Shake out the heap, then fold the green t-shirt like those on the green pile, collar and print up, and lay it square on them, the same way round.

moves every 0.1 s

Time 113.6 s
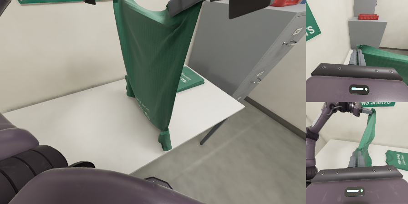C548 R510505313436544563570500572003e615505234 L465505402577524560559510420003e392526295 E518548

L501499498
hold
hold
hold
hold
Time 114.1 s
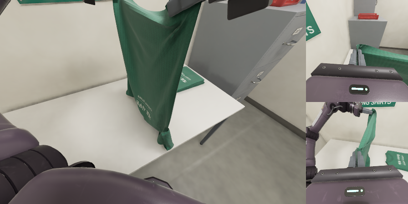C548 R509505313435544563570500572003e615505234 L464505402576524560559510420003e392526295 E518548

hold
hold
hold
hold
hold
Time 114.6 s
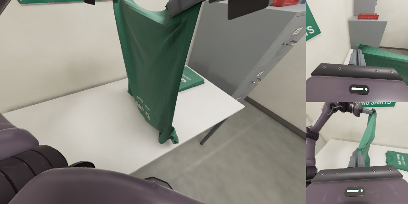C548 R509505313435544563570500572003e615505234 L464505402576524560559510420003e392526295 E518548

hold
hold
hold
hold
hold
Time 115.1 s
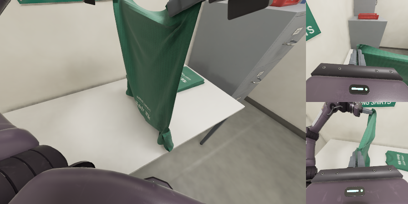C548 R509505313435544563570500572003e615505234 L464505402576524560559510420003e392526295 E518548

hold
hold
hold
hold
hold
